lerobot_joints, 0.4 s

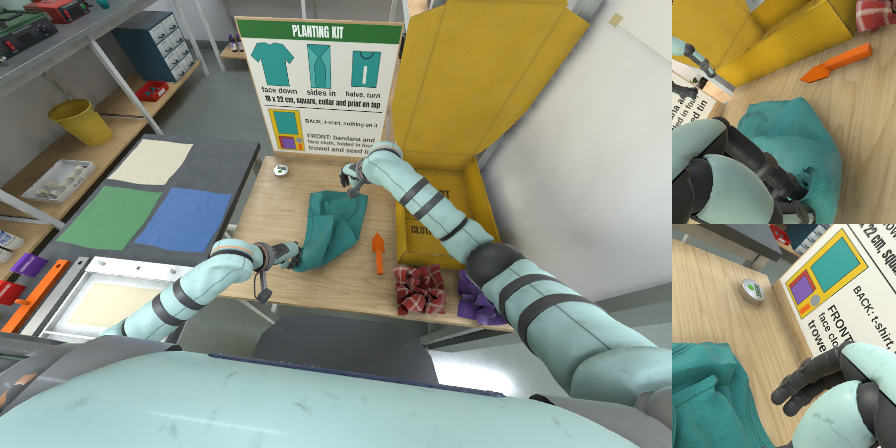R joints 48 13 -40 78 53 -77 36, 537 23 930, 1 1 -100, 80 60 2, 36, tips 13 15 105, 18 64 106, 4 64 105. L joints -3 39 -30 131 45 -73 28, 308 150 878, 5 -4 -100, -78 62 -6, 0, tips 13 -29 105, 17 -42 105, 3 -41 105. Torso joints 337. Base. Head 7 55. Camera 84 9 1454, 53 7 -85, 12 -99 0
{"right_j1.pos": 47.8, "right_j2.pos": 12.9, "right_j3.pos": -39.9, "right_j4.pos": 78.5, "right_j5.pos": 52.7, "right_j6.pos": -77.2, "right_j7.pos": 35.7, "right_grip.pos": 45, "right_thumb_x.pos": 12.6, "right_thumb_y.pos": 15.1, "right_thumb_z.pos": 104.6, "right_index_x.pos": 17.6, "right_index_y.pos": 63.6, "right_index_z.pos": 105.7, "right_middle_x.pos": 3.7, "right_middle_y.pos": 64.1, "right_middle_z.pos": 105.2, "left_j1.pos": -3.2, "left_j2.pos": 38.9, "left_j3.pos": -30.1, "left_j4.pos": 131.4, "left_j5.pos": 45.2, "left_j6.pos": -73.2, "left_j7.pos": 28.2, "left_grip.pos": 0, "left_thumb_x.pos": 13.3, "left_thumb_y.pos": -28.8, "left_thumb_z.pos": 105.2, "left_index_x.pos": 17.4, "left_index_y.pos": -41.8, "left_index_z.pos": 105.4, "left_middle_x.pos": 2.7, "left_middle_y.pos": -41.0, "left_middle_z.pos": 105.4, "t1.pos": 337.4, "forward.pos": 0.0, "left.pos": 0.0, "turn_left.pos": 0.0, "pan.pos": 6.7, "tilt.pos": 55.4}

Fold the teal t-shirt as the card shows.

{"right_j1.pos": 51.0, "right_j2.pos": 12.3, "right_j3.pos": -46.3, "right_j4.pos": 76.7, "right_j5.pos": 58.6, "right_j6.pos": -72.8, "right_j7.pos": 29.2, "right_grip.pos": 45, "right_thumb_x.pos": 12.5, "right_thumb_y.pos": 15.3, "right_thumb_z.pos": 104.6, "right_index_x.pos": 17.6, "right_index_y.pos": 63.4, "right_index_z.pos": 105.7, "right_middle_x.pos": 3.7, "right_middle_y.pos": 64.1, "right_middle_z.pos": 105.2, "left_j1.pos": -0.3, "left_j2.pos": 40.0, "left_j3.pos": -28.9, "left_j4.pos": 133.6, "left_j5.pos": 50.3, "left_j6.pos": -79.4, "left_j7.pos": 32.2, "left_grip.pos": 0, "left_thumb_x.pos": 14.4, "left_thumb_y.pos": -45.5, "left_thumb_z.pos": 99.3, "left_index_x.pos": 16.4, "left_index_y.pos": -30.3, "left_index_z.pos": 100.9, "left_middle_x.pos": 3.4, "left_middle_y.pos": -36.6, "left_middle_z.pos": 103.1, "t1.pos": 337.7, "forward.pos": -0.1, "left.pos": -0.1, "turn_left.pos": 0.0, "pan.pos": 6.7, "tilt.pos": 55.4}
